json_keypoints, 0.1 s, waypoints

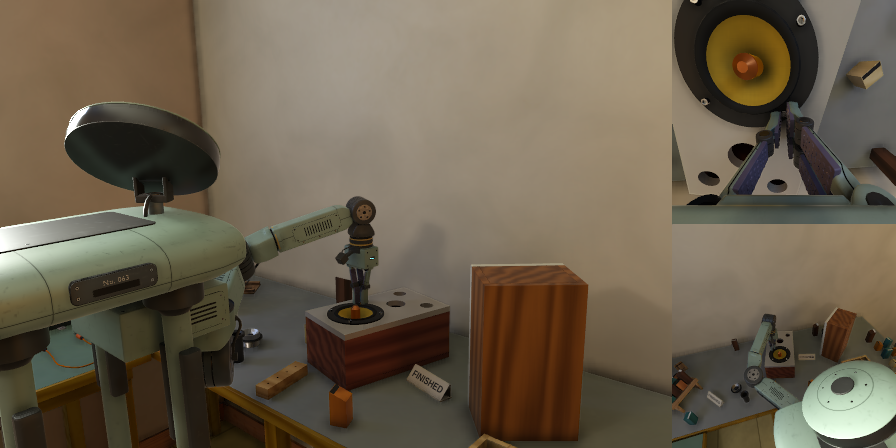R 792 82 172, 0 0 -100, 11 99 0, 6. Base. Camera -332 -899 701, 71 67 -21, 69 -73 -3
{"arm": {"points": [792.2, 81.5, 291.6, 790.9, 68.7, 171.6, 793.6, 94.7, 171.6]}, "base": [0.0, 0.0, 0.000]}

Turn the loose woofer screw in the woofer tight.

{"arm": {"points": [792.1, 82.2, 291.3, 790.0, 64.3, 171.3, 793.8, 100.5, 171.4]}, "base": [-0.5, -0.2, 0.000]}
